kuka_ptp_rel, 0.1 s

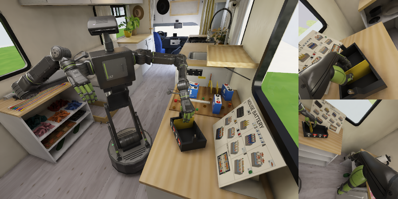R joints 87 63 -47 129 -91 95 -139, 381 -212 382, 0 -1 -100, 92 39 0, 96, tips 15 -12 123, 21 106 124, 4 106 125, -13 107 122, -28 104 102. L joints 67 67 -86 102 58 -35 31, 525 297 99, 9 -7 -99, -95 29 -11, 14, tips 15 -32 124, 24 -61 126, 6 -62 125, -10 -40 64, -22 -40 57. Torso joints 455. Base. Camera 1041 -168 726, -76 33 -56, 44 90 -7

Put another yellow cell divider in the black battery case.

L: PTP_REL {A1 0.14, A2 0.04, A3 0.07, A4 0.14, A5 0.11, A6 -0.20, A7 -0.02}
L: GRIP(14.1)
L: SET_ring({ring_x 0.0, ring_y 0.0, ring_z 1.1})
